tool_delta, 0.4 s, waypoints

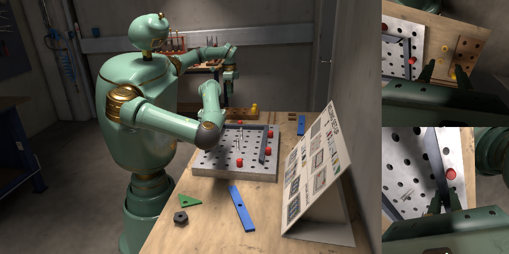R 39 583 1132, 1 100 0, -96 1 30, 20. L 152 504 1451, 0 100 0, 29 0 96, 50. Base. Camera 674, -4 42 91, 99 10 0

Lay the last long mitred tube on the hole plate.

R501500508500499500490 L500500500 B500500500
